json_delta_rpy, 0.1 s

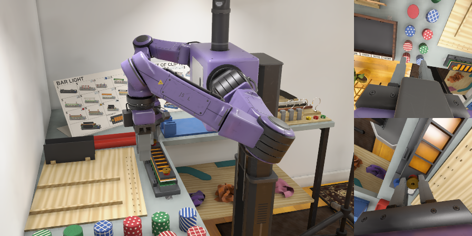R 289 -118 923, 0 -1 -100, 71 70 -1, 26. L 350 420 1133, 0 0 -100, 11 -99 0, 32. Base. Camera 378 1251 1540, -13 -93 -36, -99 14 -1

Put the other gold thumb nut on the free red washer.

{"right": {"position": {"x": -1.8, "y": 2.5, "z": 0.0}, "rotation": {"roll": 0.0, "pitch": 0.3, "yaw": -1.8}, "grip": 0.00}}
